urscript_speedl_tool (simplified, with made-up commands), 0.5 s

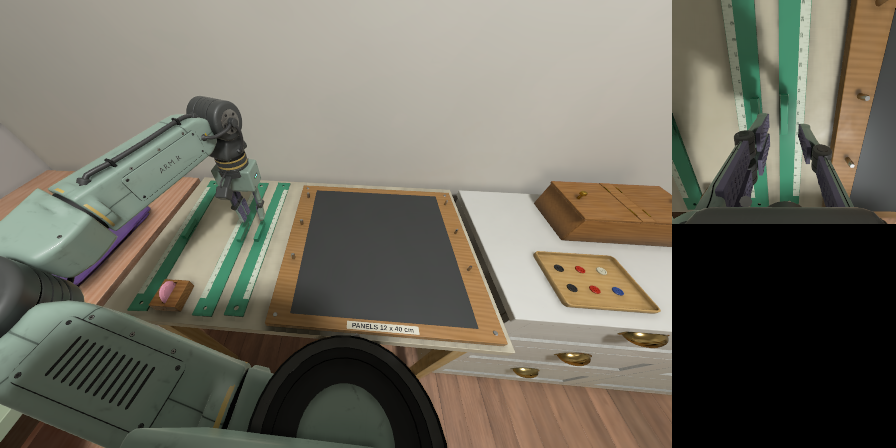R -223 423 423, 0 100 0, 100 0 -8, 35. Base. Head 5 48. Camera 513, 0 74 67, 100 0 0

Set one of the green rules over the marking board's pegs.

speedl(in_tool([0.000, 0.000, 0.100, 0.00, 0.00, 0.00]), a=5)
rq_move(196)
set_base([0.000, 0.000, 0.000])
set_head([0.00, 0.00])
